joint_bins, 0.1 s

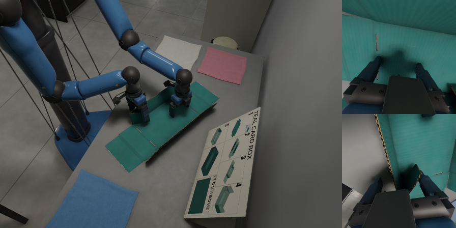R joints -28 -1 109 -7 -103 -37, 411 -67 47, 14 -7 -99, 89 -44 15, 94. L joints -18 30 61 0 -90 -10, 581 51 15, 1 0 -100, -47 -88 0, 94. Torso joints 704. Base. Camera 721 -658 934, -15 58 -80, 94 33 6

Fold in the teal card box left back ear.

128 128 128 128 128 128 255 128 128 128 128 128 128 255 128 128 128 128
